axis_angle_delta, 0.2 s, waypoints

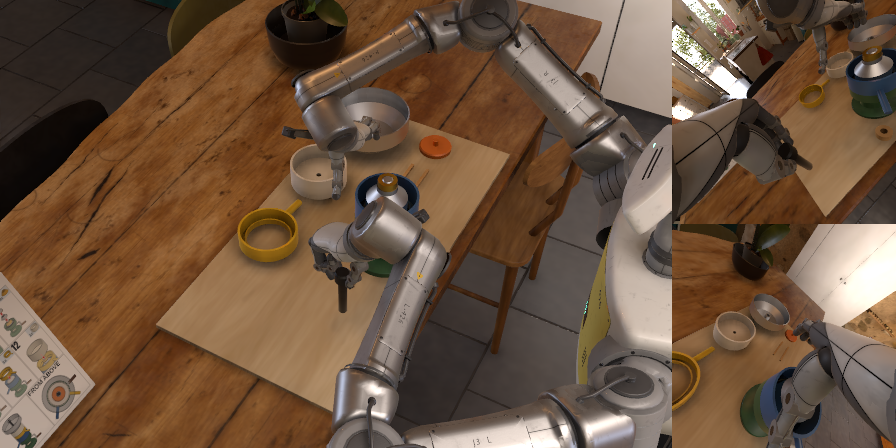R 617 -282 249, -3 0 -100, -12 -99 1, 104, tips 6 -39 115, 25 142 112, 6 142 112, -11 143 108. L 550 32 304, 0 0 -100, -87 50 0, 20, tips 15 -30 134, 26 -66 135, 7 -66 135, -11 -47 60. Base. Camera 314 924 1396, 18 -67 -72, -97 -25 -1

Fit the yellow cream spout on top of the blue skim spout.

right position: 4.2 0.8 -0.9; rotation: 0.02 -0.04 1.00 18.0; thumb: 0.0 0.0 0.0; index: 0.0 0.0 -0.1; ring: 0.0 0.0 0.0
left position: 0.0 0.0 0.0; rotation: 0.11 -0.19 0.98 0.4; gripper: 0.5; thumb: -0.4 -2.1 -0.6; index: -0.1 1.1 -0.3; middle: -0.1 1.0 -0.4; ring: 0.0 0.1 0.0
base: -0.1 0.0 0.0
